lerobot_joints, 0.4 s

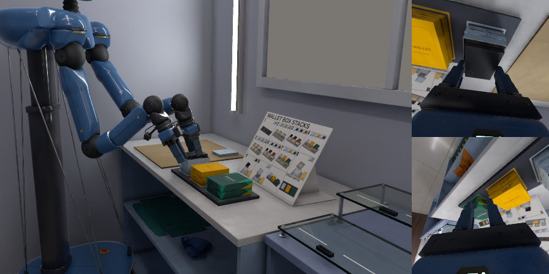R joints 20 8 123 4 -102 -6, 514 -358 128, 47 -10 -88, 21 98 0, 32. L joints -43 40 69 -17 -101 63, 566 -147 102, 28 12 -95, -42 91 -1, 68. Torso joints 637. Base. Camera 551 -1755 513, 4 98 -21, 100 -4 1
{"right_j1.pos": 20.3, "right_j2.pos": 7.5, "right_j3.pos": 122.9, "right_j4.pos": 4.2, "right_j5.pos": -101.8, "right_j6.pos": -6.4, "right_grip.pos": 34, "left_j1.pos": -42.8, "left_j2.pos": 40.2, "left_j3.pos": 68.5, "left_j4.pos": -16.8, "left_j5.pos": -100.8, "left_j6.pos": 63.3, "left_grip.pos": 72, "t1.pos": 636.9, "forward.pos": 0.0, "left.pos": 0.0, "turn_left.pos": 0.0}

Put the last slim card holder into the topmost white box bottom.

{"right_j1.pos": 20.2, "right_j2.pos": 7.5, "right_j3.pos": 122.9, "right_j4.pos": 4.2, "right_j5.pos": -101.9, "right_j6.pos": -6.4, "right_grip.pos": 34, "left_j1.pos": -42.7, "left_j2.pos": 39.9, "left_j3.pos": 68.0, "left_j4.pos": -16.6, "left_j5.pos": -99.9, "left_j6.pos": 63.6, "left_grip.pos": 83, "t1.pos": 636.9, "forward.pos": 0.1, "left.pos": 0.0, "turn_left.pos": 0.0}
